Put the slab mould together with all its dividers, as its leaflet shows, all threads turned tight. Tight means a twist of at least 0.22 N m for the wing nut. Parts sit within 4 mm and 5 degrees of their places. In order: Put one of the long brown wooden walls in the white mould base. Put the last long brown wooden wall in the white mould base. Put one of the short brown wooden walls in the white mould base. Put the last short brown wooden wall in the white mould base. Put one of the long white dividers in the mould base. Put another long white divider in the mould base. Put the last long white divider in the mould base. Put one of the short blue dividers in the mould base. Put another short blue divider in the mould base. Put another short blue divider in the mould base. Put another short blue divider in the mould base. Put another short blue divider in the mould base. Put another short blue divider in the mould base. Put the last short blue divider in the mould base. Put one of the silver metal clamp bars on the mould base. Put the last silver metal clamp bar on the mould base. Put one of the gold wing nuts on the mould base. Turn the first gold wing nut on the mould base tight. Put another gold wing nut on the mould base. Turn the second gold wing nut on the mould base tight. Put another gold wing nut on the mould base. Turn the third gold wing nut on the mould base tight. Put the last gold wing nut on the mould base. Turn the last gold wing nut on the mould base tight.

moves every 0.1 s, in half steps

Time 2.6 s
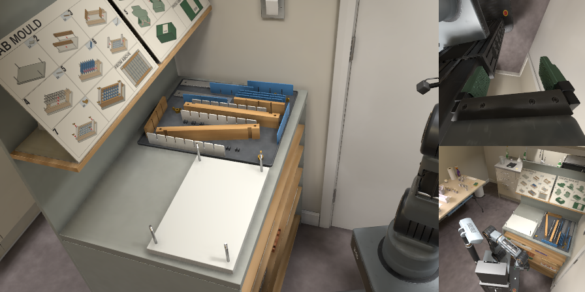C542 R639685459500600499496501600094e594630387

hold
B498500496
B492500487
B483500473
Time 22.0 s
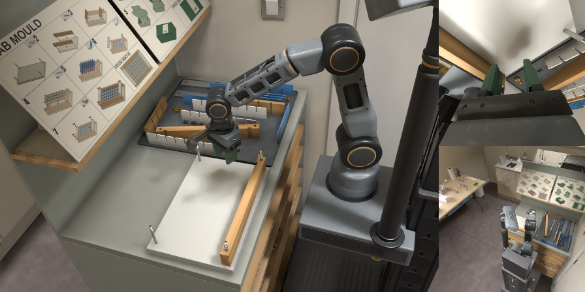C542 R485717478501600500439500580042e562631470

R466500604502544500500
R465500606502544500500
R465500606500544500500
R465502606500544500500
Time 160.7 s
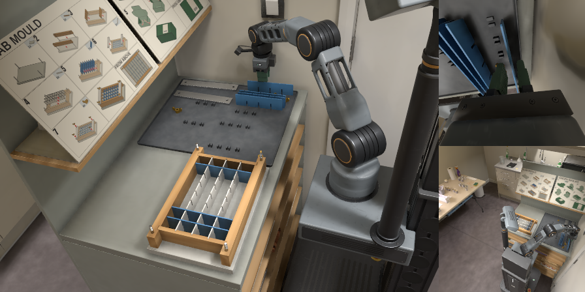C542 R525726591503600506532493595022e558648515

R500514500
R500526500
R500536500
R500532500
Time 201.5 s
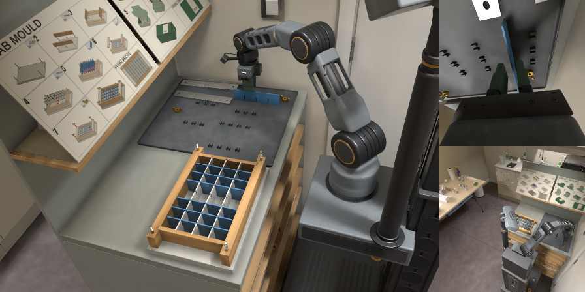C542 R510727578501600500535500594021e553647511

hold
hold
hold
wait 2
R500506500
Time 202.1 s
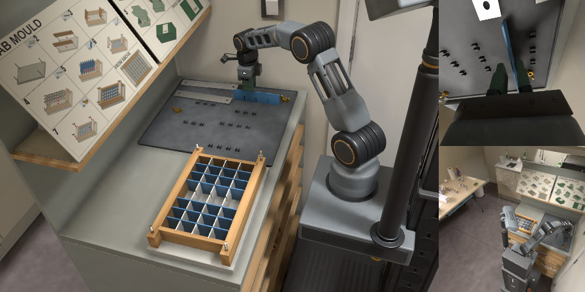C542 R510727578501600500535500594021e553647511

R500514500
R498526500
R498536500
R500534500
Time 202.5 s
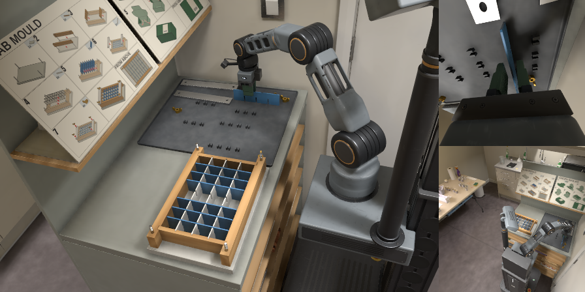C542 R510732577501600500535500594021e552648512

R500524500
R500512500
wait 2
R500498500500500500480
hold
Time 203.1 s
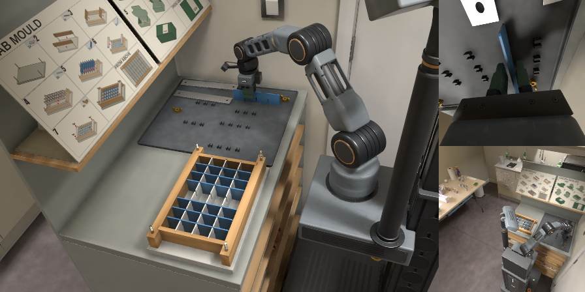C542 R510736577501600500535500594021e552649513

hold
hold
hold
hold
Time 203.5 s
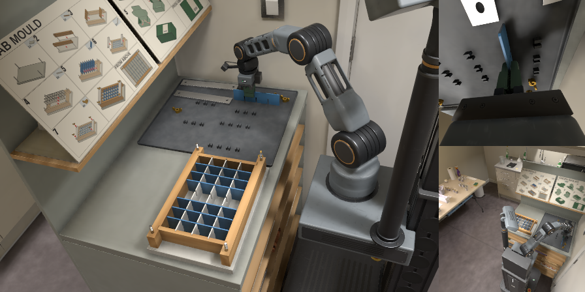C542 R510735577501600500535500594003e552649513

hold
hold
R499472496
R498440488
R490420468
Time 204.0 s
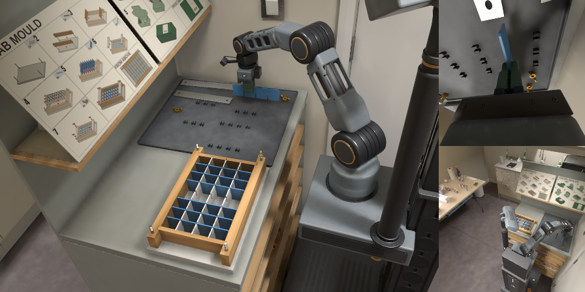C542 R509727576501600500535499594003e553647510

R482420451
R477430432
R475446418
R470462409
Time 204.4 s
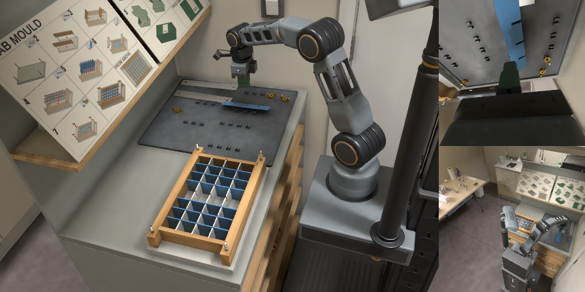C542 R504713560501600501535499594000e556639499

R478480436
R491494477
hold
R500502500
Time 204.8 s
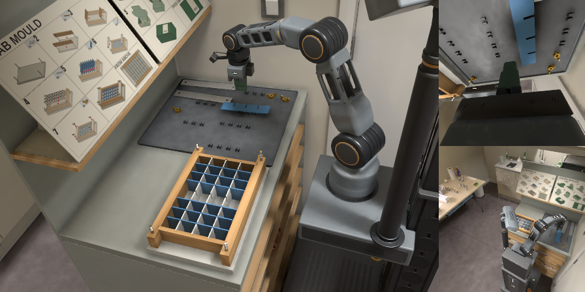C542 R502711554501600500535499594000e557636494

hold
hold
R504528515500498500540
R506558529500494500540
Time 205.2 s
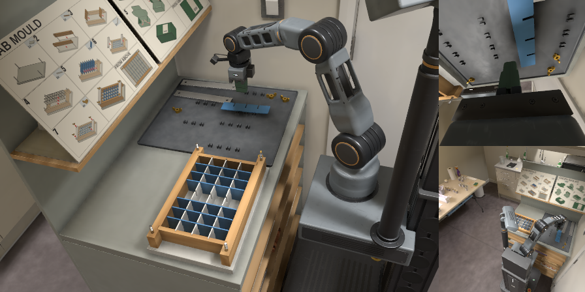C542 R503715556501600500534499594000e557637495

R508582542500492500540
R508588542500492500540
R508580531500494500540
R504562519500496500540
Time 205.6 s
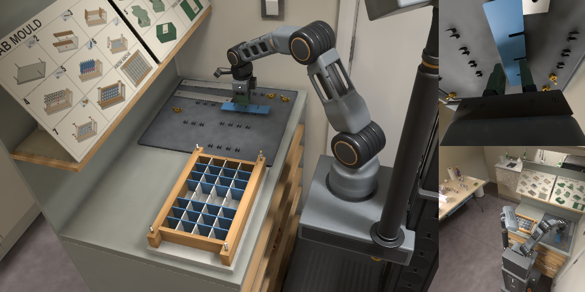C542 R504732563501600499529500596029e552643504

R503532508500498500535
hold
R500500500
hold
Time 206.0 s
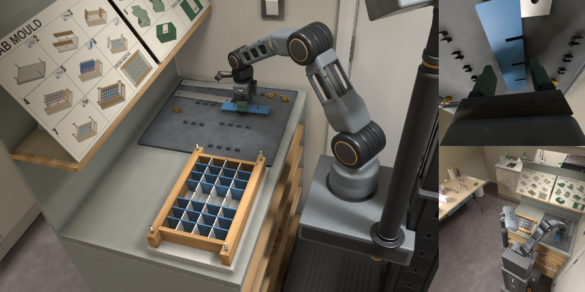C542 R504736564501600499528500596064e551645506

hold
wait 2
R500502500497500504500
R500506500495500503500
R500516500498500502500
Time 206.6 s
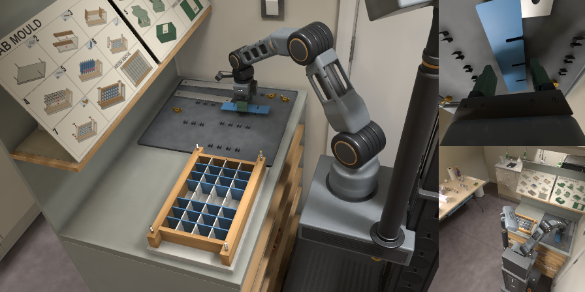C542 R504736564500600498528502596064e551645506

R498522500
R500520500
R500512500
R500506500
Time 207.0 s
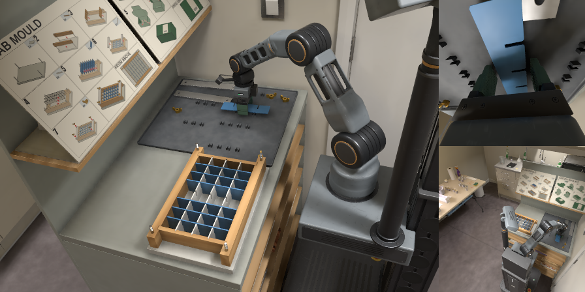C542 R504740564499600498528502596064e550646508

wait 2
R500500500500500500460
R500500500500500500460
R500500500500500500460
hold
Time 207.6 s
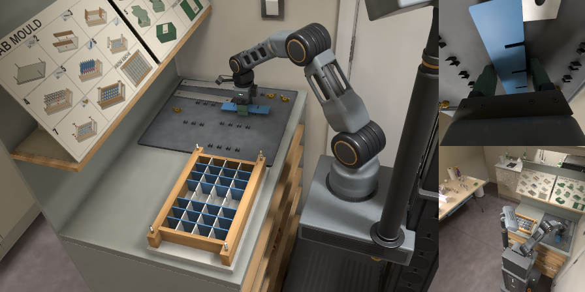C542 R504741564499600498528502596064e550646508

hold
R500500500500500500460
R500500500500500500460
R500500500500500500490
R500500500500500500490
R500500500500500500490
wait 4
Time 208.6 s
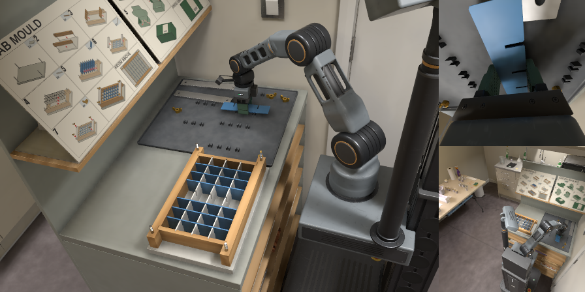C542 R504741564499600498528502596049e550646508

R499470494
R496438483
R491420460
R484422439
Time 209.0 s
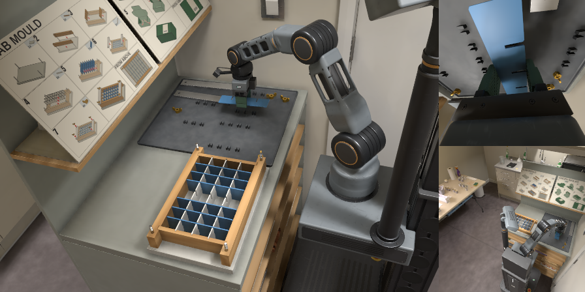C542 R503727558499600498528502596049e553642502

R479438420500502500500
R477454406
R475468400
R474480396500502500500
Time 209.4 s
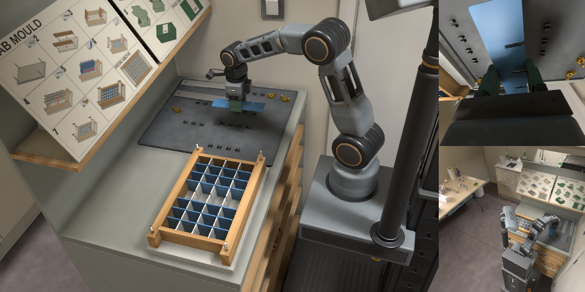C542 R498718540499600499529501596049e558635489

R474490396
R474494394
R474496396500502500500
R472496393
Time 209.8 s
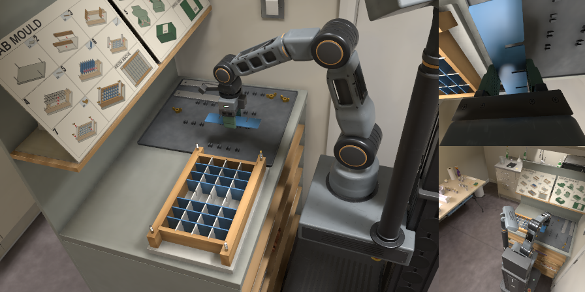C542 R493717517499600500531500595049e561632479

R470496393
R472496393498502498500
R472496393
R472496391500502500500
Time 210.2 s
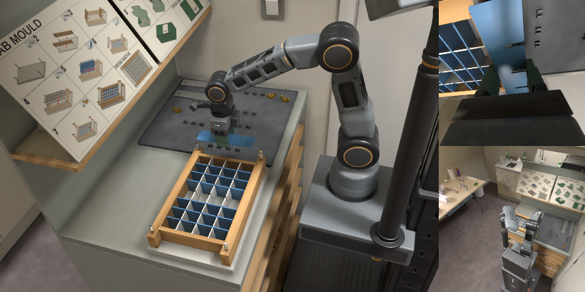C542 R486715493500600500532500595049e562631473

R472496393
R472496395
R472504393500502500500
R474512397
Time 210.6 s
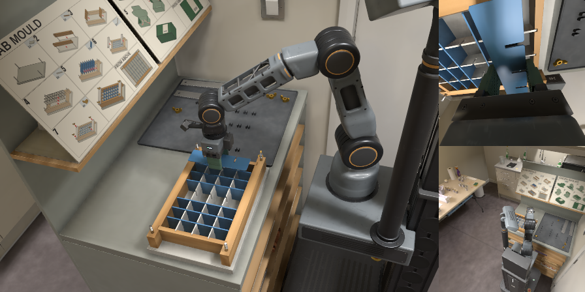C542 R480715467500600502533498594049e559631468

R480528427
R488540458
R493530481
hold
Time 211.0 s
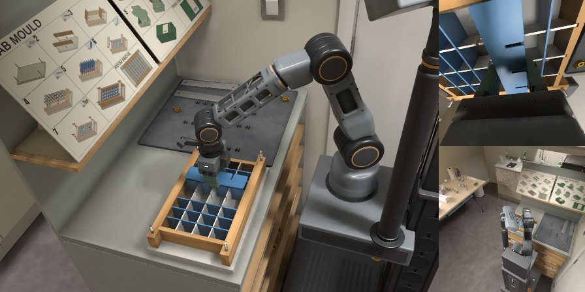C542 R478721458500600501533499594049e554633466

R500502500
hold
hold
hold
hold
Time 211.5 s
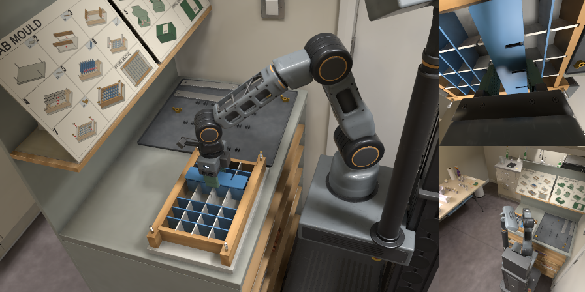C542 R478722458500600501533499594049e554633466

R500502502504500499500
R498504502506500497500
R498510500
R498514500
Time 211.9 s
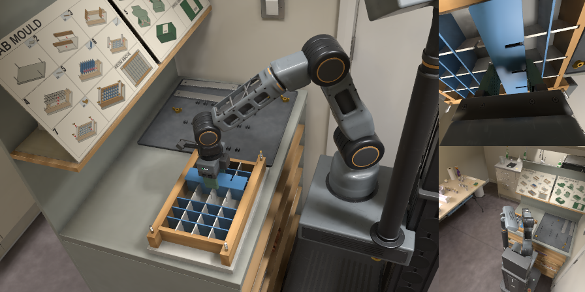C542 R477723459501600504533496594049e552634465

R500514500
R500512500
hold
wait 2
R500502502502500500513
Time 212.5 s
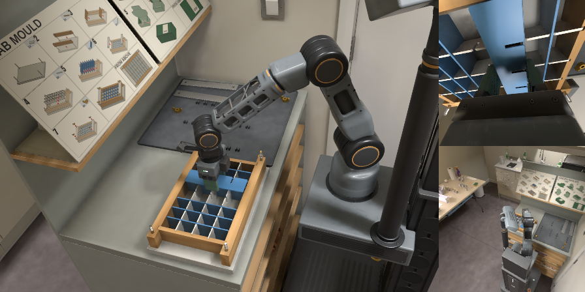C542 R477725458501600504533496594049e551634465

hold
hold
hold
hold
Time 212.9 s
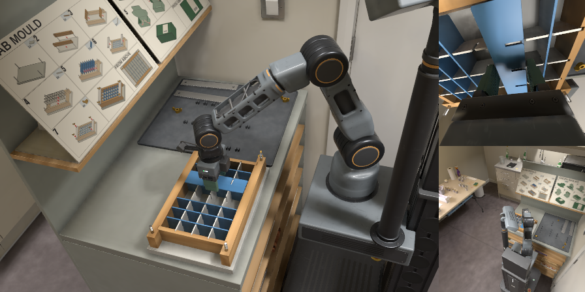C542 R477725459501600504533496594057e551634465

hold
R500502498
hold
hold
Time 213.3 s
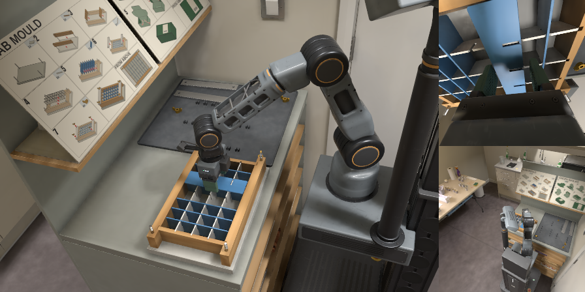C542 R477725459501600504533495594062e552634465

hold
R498476498
R498448498500500500460
R500424500
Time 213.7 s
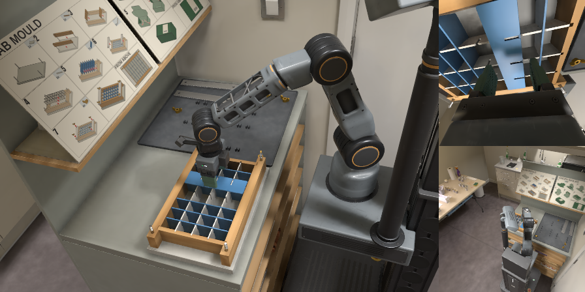C542 R477717458501600504533495594062e554633465

R500410498504500499500
R501408490517500492500
R505420480532502486500
R504454472547502482500
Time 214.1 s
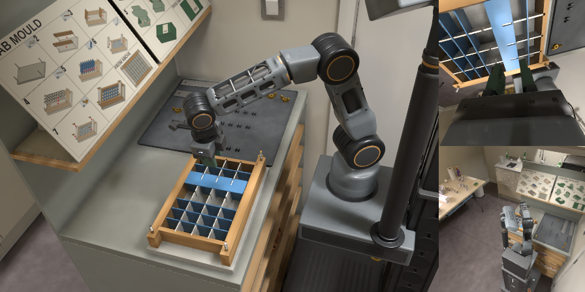C542 R478699456508597522533477592026e557632464

R505494466558500478500
R503524460562500476500
R505542460562500478500
R504564470547500482500
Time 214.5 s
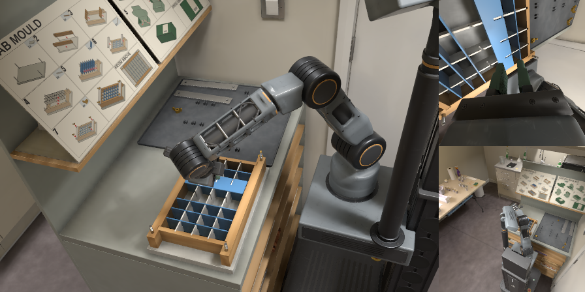C542 R479705447522576561525435572022e544640452

R502578482530500488500
R501572494515500494500
R500554498
R502530500
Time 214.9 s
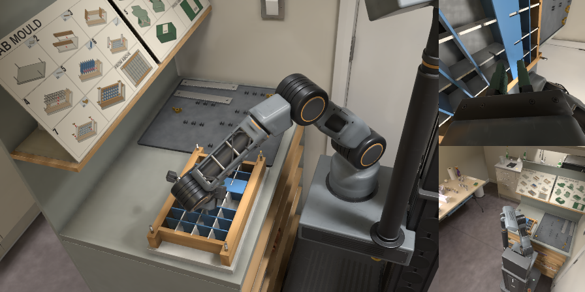C542 R479719446525569568523427565022e536647446

hold
hold
hold
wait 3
R500498502
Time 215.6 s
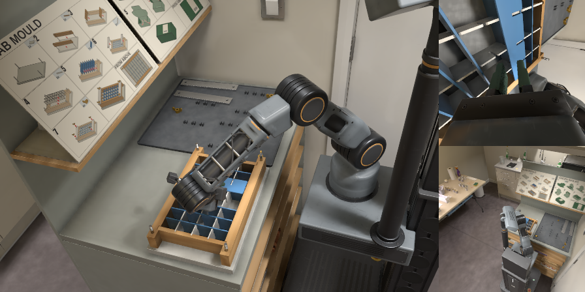C542 R479719446525569568523428565022e536647446

R501500504
R504510513
R507522523
R510528528500498500500
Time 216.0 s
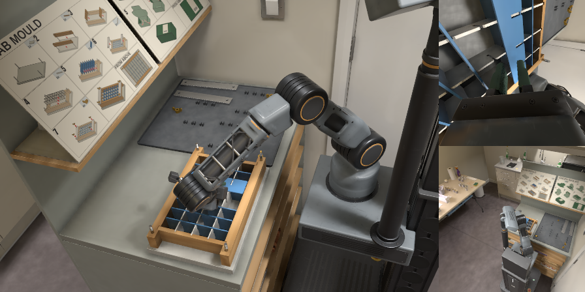C542 R480721449525569568523428565022e536646447

R510528528
R507520519
R505510511
R501504504
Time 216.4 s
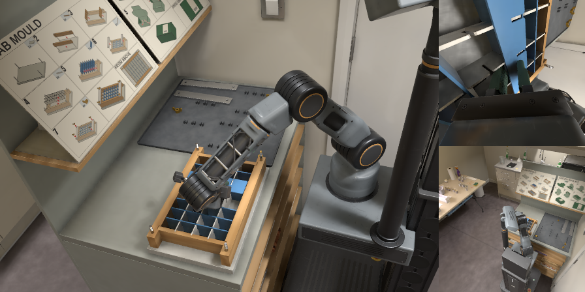C542 R482726453524569568522428565022e536646448

hold
hold
R500500500500500500478
hold
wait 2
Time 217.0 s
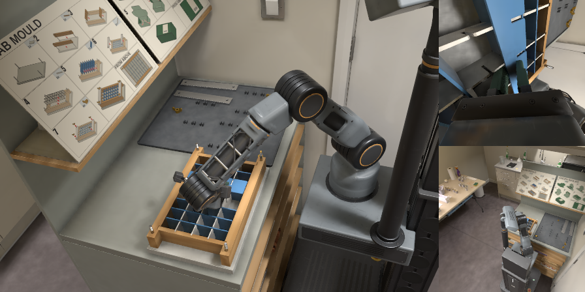C542 R482726453524569568522428565019e536646448

hold
hold
R500504502
R501496504
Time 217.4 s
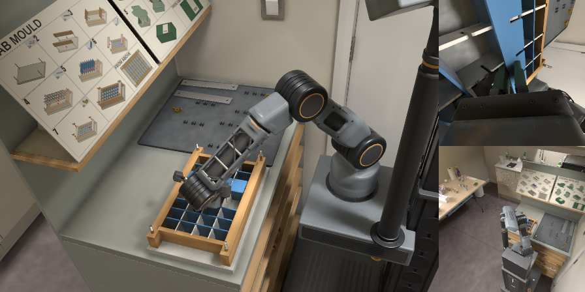C542 R482725453524568569522427564013e536646448

R503486508
R504482513
R504482513
R503486508498502500500
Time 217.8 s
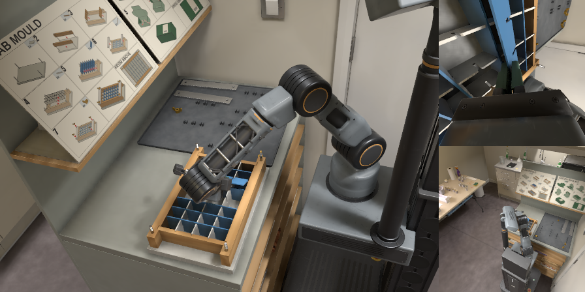C542 R483720456524568569522427564005e538644450

R503490506
hold
hold
R500500500
hold
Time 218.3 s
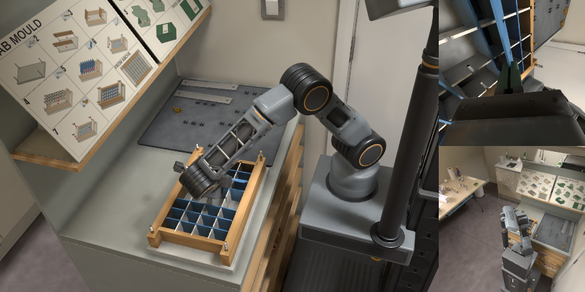C542 R483719456525568569523427565002e539643451

hold
R499478496492500503500
R497458492481500507500
R494456485466500512500
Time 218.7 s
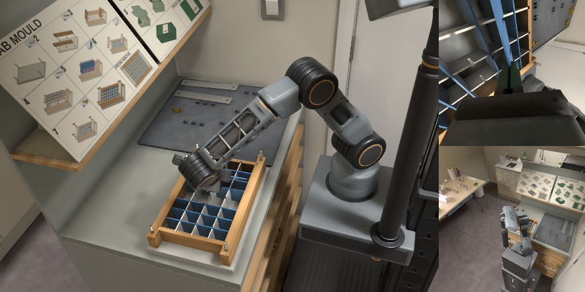C542 R482714455522576561525435572002e542640453

R491466477453500516500
R488474472445500519500
R490482472445500519500
R488492470445502519500
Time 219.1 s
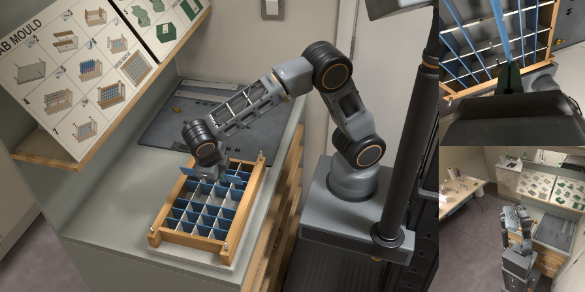C542 R480709450512595530531468589002e552635459

R490502472447502517500
R493518481462500513500
R495530489479500507500
R499524494490500503500
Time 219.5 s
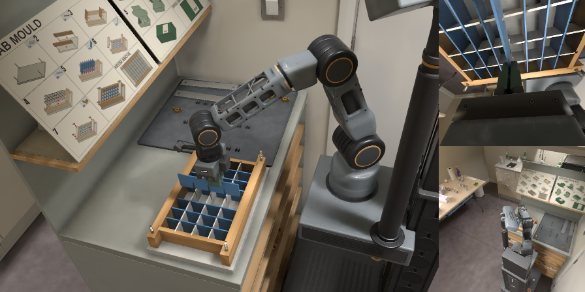C542 R478713445503600500534499594002e555633462

hold
hold
hold
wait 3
R500502500502500502500
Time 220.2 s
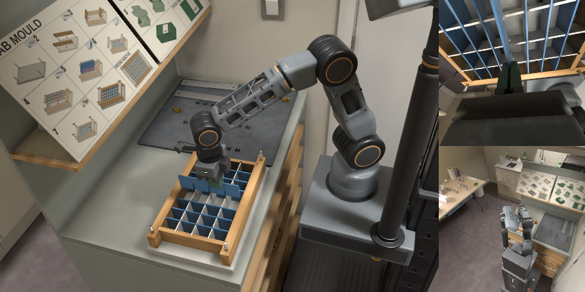C542 R479713445502600500534499594002e555633462

R502506500501500504500
R502512498
R500516498
R500514500
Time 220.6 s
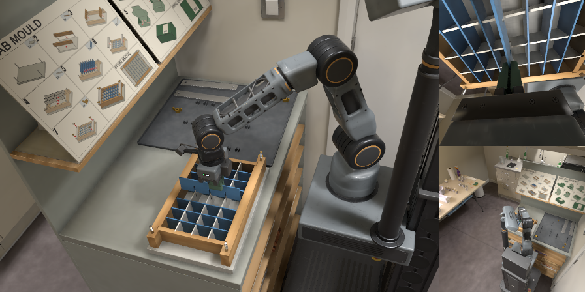C542 R479716445501600500534499594002e555633462

hold
hold
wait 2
R500506500
R500514500
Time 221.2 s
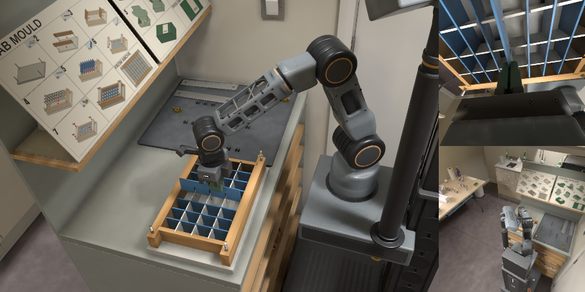C542 R479717445501600500534500594002e555633462

R500518500
R500518500
R500520500
R500518500
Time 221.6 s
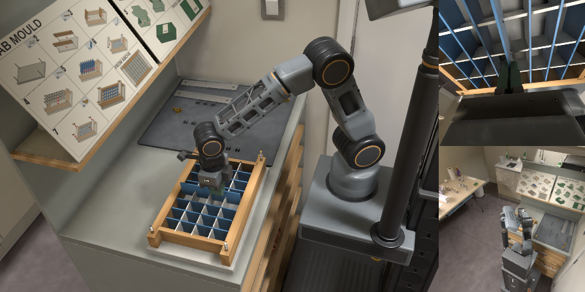C542 R479721445501600500534499594002e553634462

R500512500
hold
hold
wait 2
R500514500
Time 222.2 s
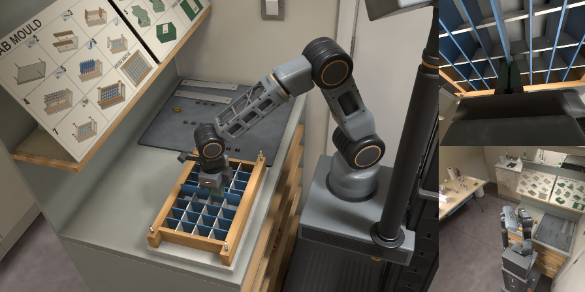C542 R479723445501600500534500594002e553634462

R500526500
R500526500
R500518500
hold
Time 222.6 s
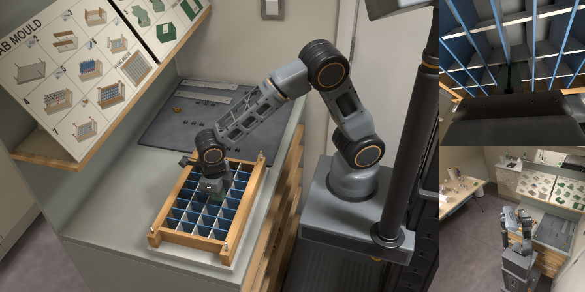C542 R479728445501600500533500594002e550635461

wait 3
R500500500
hold
hold
R500500500500500500511
hold
hold
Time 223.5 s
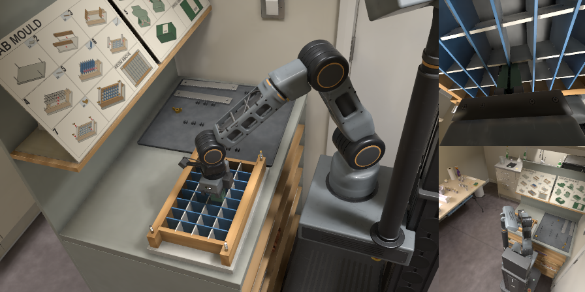C542 R479728445501600500533500594003e550635461

hold
hold
hold
hold
